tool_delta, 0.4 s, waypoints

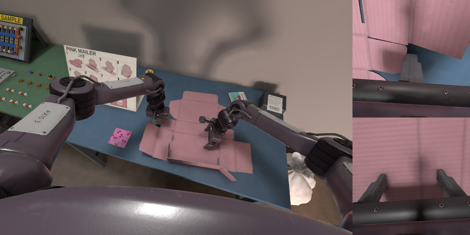R 158 746 349, -26 97 4, 14 0 99, 90. L -90 729 437, -1 100 0, -99 -1 16, 0. Base. Head 7 57. Camera 1542, 0 84 54, 100 0 0

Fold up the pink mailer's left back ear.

R495497511500500500501 L499473463501500500500 B500500500 E501500
